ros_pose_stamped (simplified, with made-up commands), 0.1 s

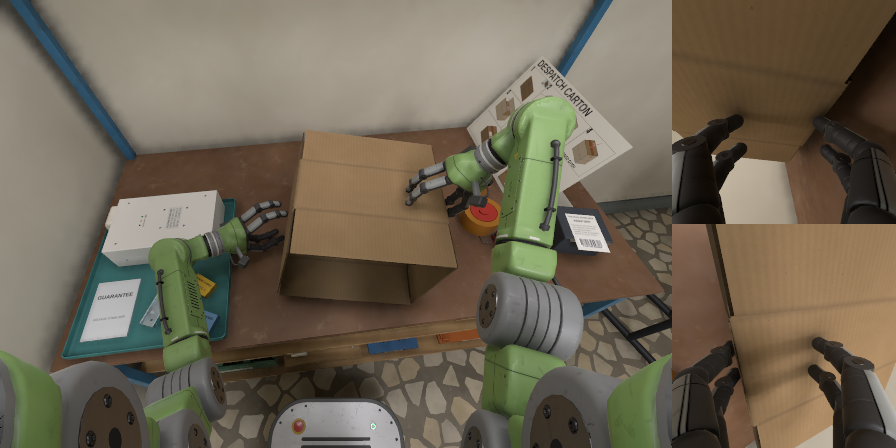R 544 -202 219, 8 51 -86, 4 86 51, 84, tips 18 -59 148, 18 41 152, -18 37 152, -18 -61 149. L 567 150 92, 51 -82 -24, -13 20 -97, 77, tips 19 40 147, 18 -53 147, -18 -52 147, -18 52 147. Base. Head 0 55. Camera 106 0 754, 57 0 -82, 0 -100 0
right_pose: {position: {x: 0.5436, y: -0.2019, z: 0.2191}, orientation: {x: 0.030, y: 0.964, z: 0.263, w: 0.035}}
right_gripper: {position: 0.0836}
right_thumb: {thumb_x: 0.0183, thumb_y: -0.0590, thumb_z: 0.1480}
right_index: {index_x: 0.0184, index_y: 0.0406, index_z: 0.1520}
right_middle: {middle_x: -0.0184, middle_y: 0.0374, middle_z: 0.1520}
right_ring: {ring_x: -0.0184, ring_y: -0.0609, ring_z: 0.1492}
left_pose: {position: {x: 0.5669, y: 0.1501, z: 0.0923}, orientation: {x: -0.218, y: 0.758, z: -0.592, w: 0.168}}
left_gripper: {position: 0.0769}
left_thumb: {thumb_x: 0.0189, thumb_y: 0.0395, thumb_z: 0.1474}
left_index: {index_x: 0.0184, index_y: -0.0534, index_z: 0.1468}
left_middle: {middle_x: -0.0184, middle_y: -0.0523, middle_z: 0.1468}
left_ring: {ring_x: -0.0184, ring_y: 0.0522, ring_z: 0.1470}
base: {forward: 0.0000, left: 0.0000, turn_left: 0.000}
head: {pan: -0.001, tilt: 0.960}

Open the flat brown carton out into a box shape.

right_pose: {position: {x: 0.5449, y: -0.2069, z: 0.2175}, orientation: {x: 0.059, y: 0.921, z: 0.380, w: 0.066}}
right_gripper: {position: 0.0620}
right_thumb: {thumb_x: 0.0183, thumb_y: -0.0418, thumb_z: 0.1472}
right_index: {index_x: 0.0184, index_y: 0.0380, index_z: 0.1494}
right_middle: {middle_x: -0.0184, middle_y: 0.0375, middle_z: 0.1494}
right_ring: {ring_x: -0.0184, ring_y: -0.0419, ring_z: 0.1504}
left_pose: {position: {x: 0.5660, y: 0.1478, z: 0.0937}, orientation: {x: -0.237, y: 0.723, z: -0.628, w: 0.163}}
left_gripper: {position: 0.0714}
left_thumb: {thumb_x: 0.0194, thumb_y: 0.0354, thumb_z: 0.1469}
left_index: {index_x: 0.0184, index_y: -0.0532, index_z: 0.1468}
left_middle: {middle_x: -0.0184, middle_y: -0.0527, middle_z: 0.1468}
left_ring: {ring_x: -0.0184, ring_y: 0.0526, ring_z: 0.1469}
base: {forward: 0.0000, left: 0.0002, turn_left: 0.001}
